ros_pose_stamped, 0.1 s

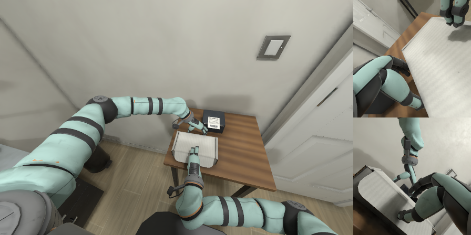R 401 42 865, 71 5 -71, 71 4 71, 42, tips 12 11 105, 18 66 105, 3 65 105. L 537 51 839, 0 0 -100, -11 99 0, 64, tips 12 -1 105, 17 -78 105, 3 -77 105. Base. Camera 151 25 1353, 67 23 -71, 28 -96 -4
right_pose: {position: {x: 0.4011, y: 0.0415, z: 0.8648}, orientation: {x: 0.633, y: 0.673, z: 0.279, w: 0.261}}
right_gripper: {position: 0.0422}
right_thumb: {thumb_x: 0.0122, thumb_y: 0.0109, thumb_z: 0.1049}
right_index: {index_x: 0.0176, index_y: 0.0659, index_z: 0.1050}
right_middle: {middle_x: 0.0035, middle_y: 0.0654, middle_z: 0.1052}
left_pose: {position: {x: 0.5372, y: 0.0506, z: 0.8387}, orientation: {x: 0.057, y: -0.998, z: 0.000, w: 0.001}}
left_gripper: {position: 0.0638}
left_thumb: {thumb_x: 0.0116, thumb_y: -0.0011, thumb_z: 0.1046}
left_index: {index_x: 0.0174, index_y: -0.0777, index_z: 0.1052}
left_middle: {middle_x: 0.0034, middle_y: -0.0773, middle_z: 0.1052}
base: {forward: 0.0000, left: 0.0000, turn_left: 0.000}

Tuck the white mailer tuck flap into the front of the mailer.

right_pose: {position: {x: 0.4053, y: 0.0416, z: 0.8635}, orientation: {x: 0.628, y: 0.669, z: 0.288, w: 0.274}}
right_gripper: {position: 0.0420}
right_thumb: {thumb_x: 0.0116, thumb_y: 0.0109, thumb_z: 0.1051}
right_index: {index_x: 0.0174, index_y: 0.0667, index_z: 0.1059}
right_middle: {middle_x: 0.0034, middle_y: 0.0654, middle_z: 0.1057}
left_pose: {position: {x: 0.5367, y: 0.0506, z: 0.8385}, orientation: {x: 0.056, y: -0.998, z: 0.001, w: 0.000}}
left_gripper: {position: 0.0644}
left_thumb: {thumb_x: 0.0130, thumb_y: -0.0012, thumb_z: 0.1039}
left_index: {index_x: 0.0172, index_y: -0.0777, index_z: 0.1053}
left_middle: {middle_x: 0.0034, middle_y: -0.0775, middle_z: 0.1052}
base: {forward: 0.0000, left: -0.0001, turn_left: 0.000}
